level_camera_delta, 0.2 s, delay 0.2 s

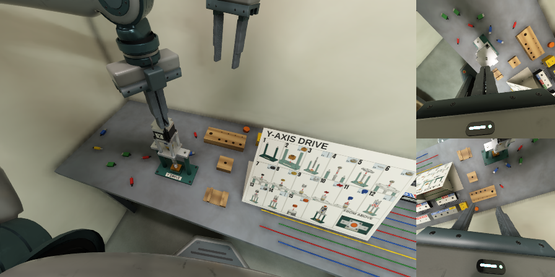R 56 211 491, -1 100 -1, -73 0 69, 60. L -123 294 302, -1 100 0, 77 1 64, 3. Base. Head 9 50. Camera 1398, 0 77 64, 100 0 0

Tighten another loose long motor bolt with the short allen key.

R500500500 L500501501500534499497 B500500500 E500499
